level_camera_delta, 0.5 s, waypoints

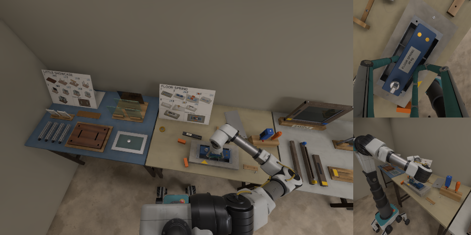R 259 1082 323, 13 99 1, -14 3 -99, 39, tips 0 -47 200, 2 15 194, -5 15 194. Base. Camera 1159, -1 87 50, 100 1 0

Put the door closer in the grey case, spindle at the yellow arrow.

R500504500501500499485t500554482i471470477m530471478 B500500500
